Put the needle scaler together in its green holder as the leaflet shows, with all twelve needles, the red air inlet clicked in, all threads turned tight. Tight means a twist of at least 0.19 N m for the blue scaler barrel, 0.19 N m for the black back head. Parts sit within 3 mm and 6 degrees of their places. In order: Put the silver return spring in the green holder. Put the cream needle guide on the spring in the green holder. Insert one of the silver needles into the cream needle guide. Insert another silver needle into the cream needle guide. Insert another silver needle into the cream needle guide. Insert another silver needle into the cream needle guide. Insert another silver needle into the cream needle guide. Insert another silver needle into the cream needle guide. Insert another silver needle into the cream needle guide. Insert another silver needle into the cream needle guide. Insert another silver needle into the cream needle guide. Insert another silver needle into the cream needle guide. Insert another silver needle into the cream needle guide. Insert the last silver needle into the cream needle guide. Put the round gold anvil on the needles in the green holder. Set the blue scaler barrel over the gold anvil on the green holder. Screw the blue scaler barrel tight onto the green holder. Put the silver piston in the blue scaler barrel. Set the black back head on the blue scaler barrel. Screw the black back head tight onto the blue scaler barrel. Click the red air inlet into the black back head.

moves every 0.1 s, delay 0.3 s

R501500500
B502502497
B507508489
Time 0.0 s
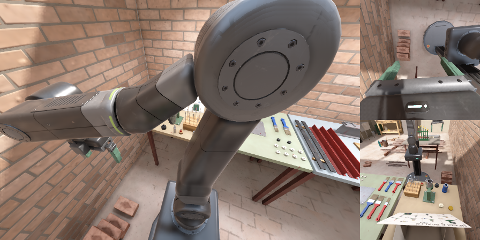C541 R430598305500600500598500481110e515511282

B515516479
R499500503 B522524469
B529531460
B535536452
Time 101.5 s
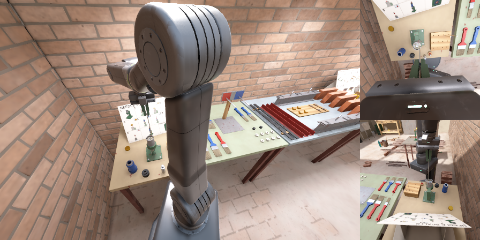C541 R455600369501600501597499524005e499512293

hold
hold
R501501500
R501503499
R501505499
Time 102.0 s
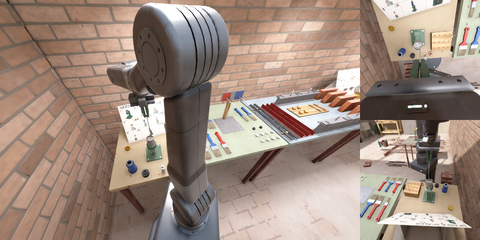C541 R454602369500600501597499524005e498512294

R501505499
R501505499
R501505499
R500506500
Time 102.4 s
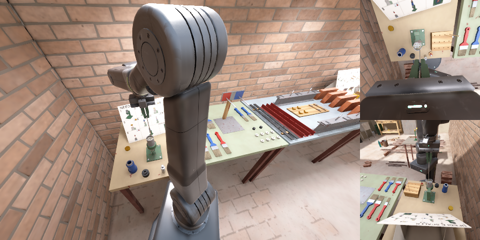C541 R454604369500600501597499524005e498512294

R500505500
R501503500
hold
hold
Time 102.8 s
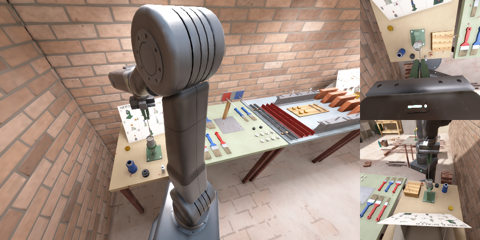C541 R454606369500600500597499524005e498512295

hold
R501511499
R501523499
R500534500
R500541500
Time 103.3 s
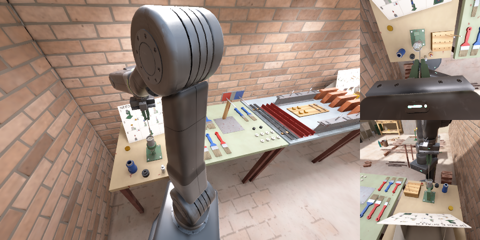C541 R454607369500600500597499524005e497512295

R501545500
R501546499
R501543499
R501538499
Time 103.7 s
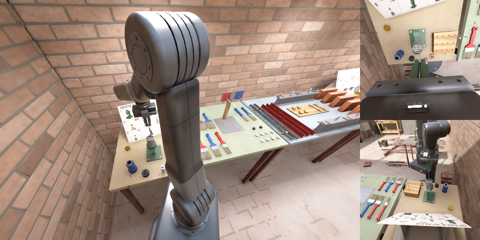C541 R454621369501600500597499524005e493514300

R501529500
R501519500500500500513
R501509499
hold
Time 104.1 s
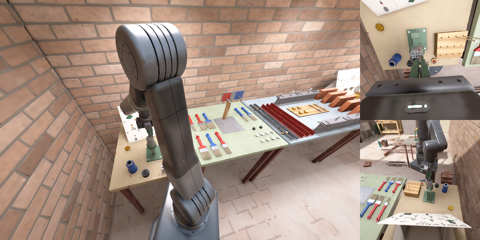C541 R454640369501600500597499524005e485517309

hold
hold
hold
hold
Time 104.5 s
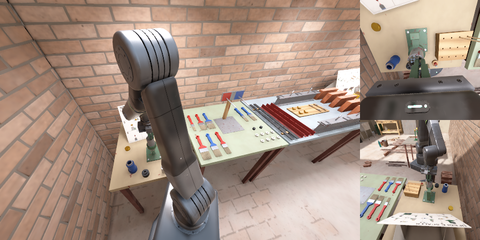C541 R454645369501600500597499524011e482519312

hold
R503490501
R508480503
R519479508
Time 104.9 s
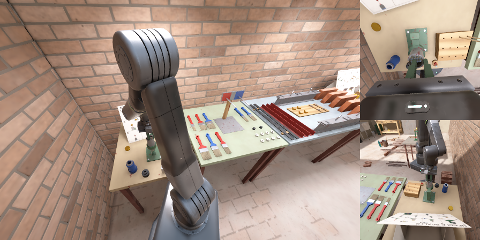C541 R454645369501600500597499524018e482519312

R530483513
R538489517501500500500
R542494519
R544500520
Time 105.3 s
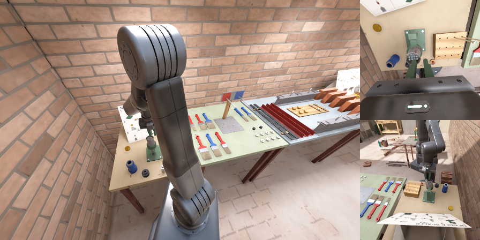C541 R458639371501600500597499524018e486517310

R545505521
R543511520
R540516518501500499500
R530521513
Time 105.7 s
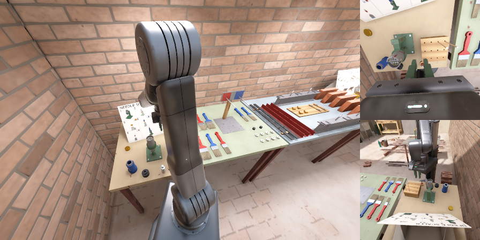C541 R475636379500600501597500524018e493516312

R519523508
R509522503
R503517500
R500509499
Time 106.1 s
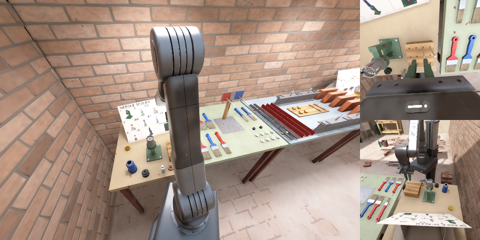C542 R492643387501600502597499525018e496519321

hold
hold
R501499499500500500482
hold
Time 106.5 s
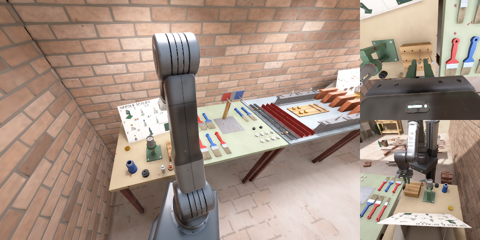C542 R494651388501600502597499524018e495522327

hold
hold
hold
hold
hold
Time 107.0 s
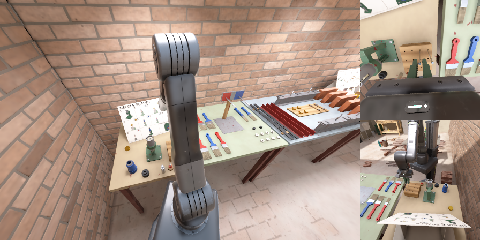C542 R494651388501600502597498525006e495522327

hold
R500485499
R500471500
R501461499
R500457499
R495458497
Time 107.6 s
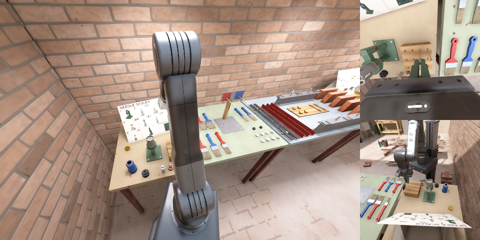C542 R494646388501600502597498524005e496521325

R489463493
R480464489499500500500
R472464485
R466465482
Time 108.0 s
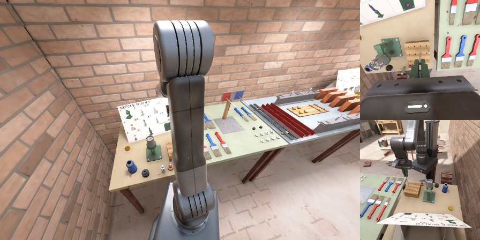C542 R492629387501600502597498524005e499516313

R464467481
R463470481499500501500
R462473480
R460475479
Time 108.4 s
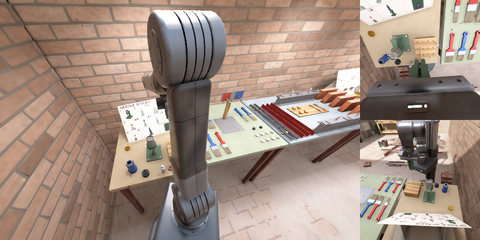C541 R480613381502600501597498524005e500513302

R460479479
R464486481499500501500
R469494484
R481504490
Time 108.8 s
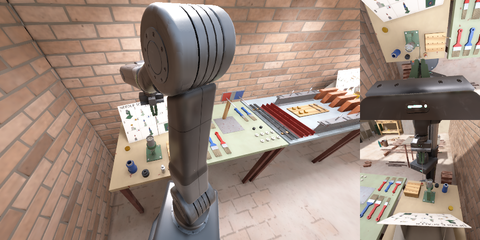C541 R462602372501600501597499524005e500512294

R492509496
R498507499
R500503499
hold
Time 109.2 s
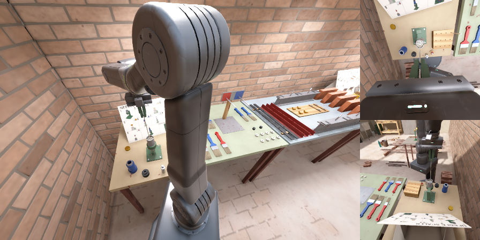C541 R451601366500600500597500525005e499512293

hold
R501500500
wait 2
R501502500
R501504500
R501505500
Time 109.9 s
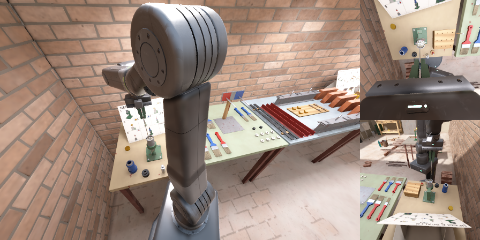C541 R451602366500600500597500524005e498512293

R502505500
R502505499
R501505499
R501505500
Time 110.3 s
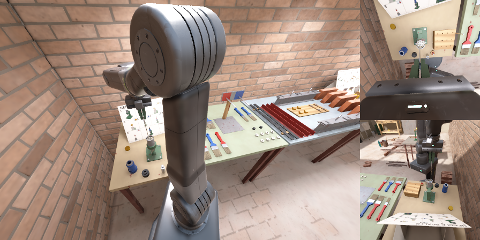C541 R451604366500600500597500524005e498512294

R501505500
hold
hold
R501510499
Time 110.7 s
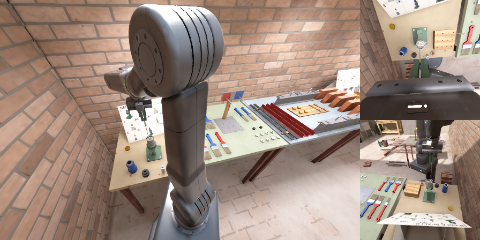C541 R451606366500600500597500524005e497512295

R500523499
R500535500
R501541500
R501545500
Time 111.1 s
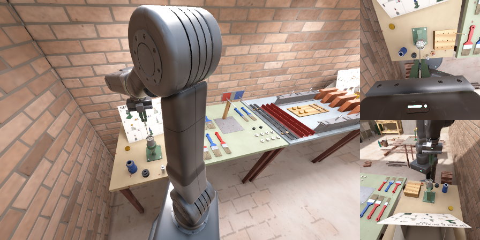C541 R451609366500600500597500524005e496512295

R501545499
R501542499
R501538499
R501529499
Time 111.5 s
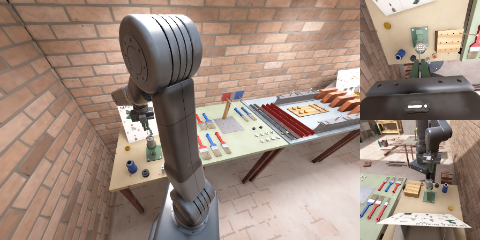C541 R451626366500600500597500524005e490514302

R501519499500500500513
R501508499
R501502500
hold
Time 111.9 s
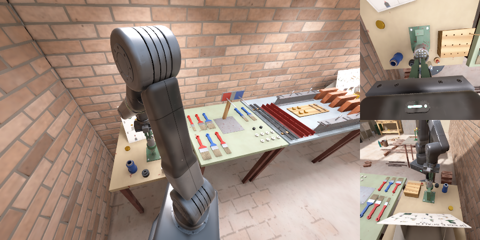C542 R451643366500600500597500524005e482518310

hold
hold
hold
hold
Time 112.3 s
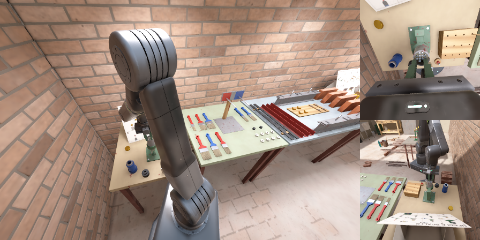C541 R451645366500600499597500524018e481519311

R501498499
R503490500
R508482503
R520480508
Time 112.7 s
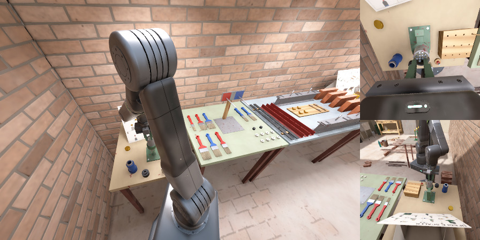C541 R451645366500600499597500524018e481519311

R531483514501500500500
R540489518
R544494520
R546498520
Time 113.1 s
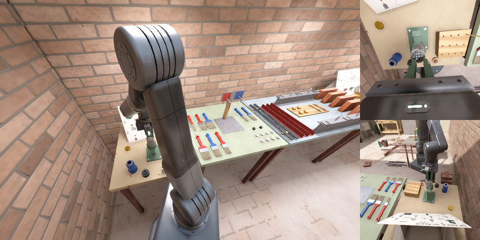C541 R455639368500600500597500524018e486517309

R546500520
R545504520501500499500
R545507520
R544511520
